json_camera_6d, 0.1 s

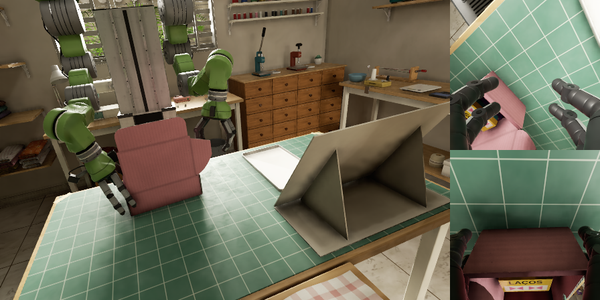R -301 131 773, 40 77 50, -39 -35 85, 126, tips 19 -74 147, 18 74 146, -18 78 144, -18 -76 145. L -36 -19 859, -8 94 34, 96 16 -23, 65, tips 18 40 146, 18 -41 146, -18 -40 146, -18 41 147. Base. Camera 453, -9 -91 -41
{"right": {"position": [-0.301, 0.131, 0.773], "rotation": [-0.829, 0.538, -0.152, -0.386, -0.354, 0.852], "gripper": 0.126, "thumb": [0.019, -0.074, 0.147], "index": [0.018, 0.074, 0.146], "middle": [-0.018, 0.078, 0.144], "ring": [-0.018, -0.076, 0.145]}, "left": {"position": [-0.036, -0.019, 0.859], "rotation": [0.273, -0.304, 0.913, 0.959, 0.162, -0.233], "gripper": 0.065, "thumb": [0.018, 0.040, 0.146], "index": [0.018, -0.041, 0.146], "middle": [-0.018, -0.040, 0.146], "ring": [-0.018, 0.041, 0.147]}, "base": [0.000, 0.000, 0.000]}

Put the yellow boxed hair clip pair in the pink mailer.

{"right": {"position": [-0.300, 0.139, 0.779], "rotation": [-0.829, 0.534, -0.163, -0.388, -0.341, 0.856], "gripper": 0.126, "thumb": [0.019, -0.074, 0.147], "index": [0.018, 0.074, 0.146], "middle": [-0.018, 0.034, 0.154], "ring": [-0.018, -0.037, 0.154]}, "left": {"position": [-0.025, -0.023, 0.862], "rotation": [0.366, -0.281, 0.887, 0.926, 0.208, -0.316], "gripper": 0.066, "thumb": [0.018, 0.040, 0.146], "index": [0.018, -0.041, 0.146], "middle": [-0.018, -0.041, 0.146], "ring": [-0.018, 0.041, 0.147]}, "base": [0.000, 0.000, 0.000]}
